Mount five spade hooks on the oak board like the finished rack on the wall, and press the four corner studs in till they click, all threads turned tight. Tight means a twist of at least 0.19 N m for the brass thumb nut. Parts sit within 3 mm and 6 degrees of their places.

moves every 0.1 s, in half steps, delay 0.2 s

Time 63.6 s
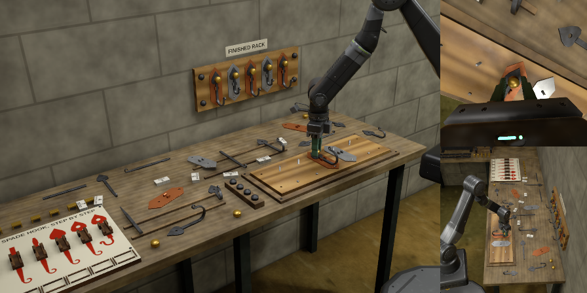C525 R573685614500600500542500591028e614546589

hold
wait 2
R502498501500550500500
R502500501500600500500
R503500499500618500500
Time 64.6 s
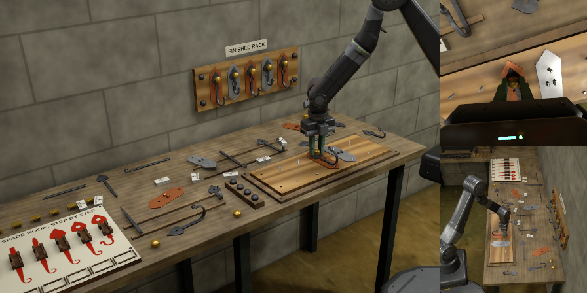C525 R573685614500600500599500511024e614547589

R503500499500620500500
R503500499500620500500
R503500499500620500500
R503500499499620502500
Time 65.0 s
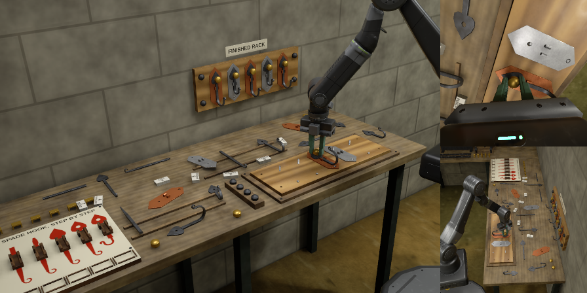C525 R573685614500600501571501429024e614547588

R502500501499620502500
R502500501497620501500
R502500501498620499500
R502500501500620500500
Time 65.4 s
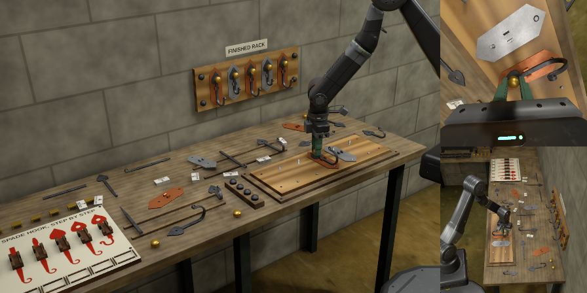C525 R573685614499600500489500401024e614547589

R502500501500620500500
R502500501499620502500
R502500501499620502500
R502500501500620500500
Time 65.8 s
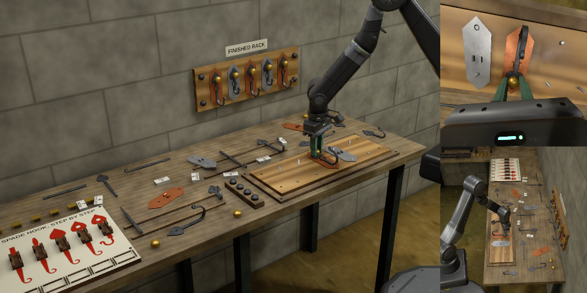C525 R573685613500600500416500446024e614547589

R502500501500620500500
R502500501500620500500
R502500501500620500500
R502500501500620500500
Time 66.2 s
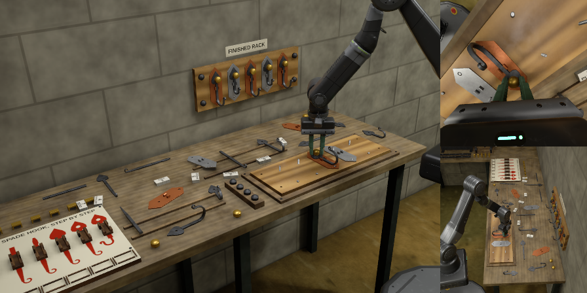C525 R573685613500600500405500533024e614547589

R502500501499620502500
R502500501500620500500
R502500501500612500509
R503500499502572501500
